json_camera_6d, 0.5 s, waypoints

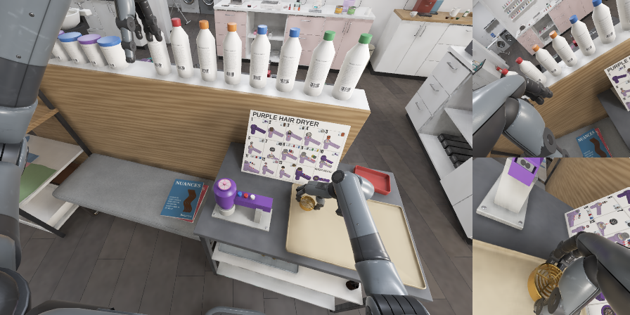R 292 183 809, -2 66 75, -78 -48 40, 52, tips 16 11 123, 26 79 125, 6 80 125, -13 42 57. L -198 -239 417, 0 66 75, -10 74 -66, 96, tips 17 13 122, 29 -106 123, 6 -107 125, -18 -107 121. Base. Camera 1624, 0 -66 -75
{"right": {"position": [0.292, 0.183, 0.809], "rotation": [-0.628, 0.579, -0.520, -0.778, -0.481, 0.404], "gripper": 0.052, "thumb": [0.016, 0.011, 0.123], "index": [0.026, 0.079, 0.125], "middle": [0.006, 0.080, 0.125], "ring": [-0.013, 0.042, 0.057]}, "left": {"position": [-0.198, -0.239, 0.417], "rotation": [0.995, 0.075, -0.067, -0.101, 0.744, -0.660], "gripper": 0.096, "thumb": [0.017, 0.013, 0.122], "index": [0.029, -0.106, 0.123], "middle": [0.006, -0.107, 0.125], "ring": [-0.018, -0.107, 0.121]}, "base": [0.000, 0.000, 0.000]}

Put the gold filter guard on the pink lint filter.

{"right": {"position": [0.243, 0.126, 0.746], "rotation": [-0.459, 0.658, -0.597, -0.889, -0.353, 0.294], "gripper": 0.037, "thumb": [0.018, 0.028, 0.122], "index": [0.026, 0.070, 0.124], "middle": [0.006, 0.072, 0.122], "ring": [-0.013, 0.041, 0.058]}, "left": {"position": [-0.198, -0.239, 0.417], "rotation": [0.995, 0.075, -0.067, -0.101, 0.744, -0.660], "gripper": 0.096, "thumb": [0.017, 0.013, 0.122], "index": [0.029, -0.106, 0.123], "middle": [0.006, -0.107, 0.125], "ring": [-0.018, -0.107, 0.121]}, "base": [0.000, 0.000, 0.000]}
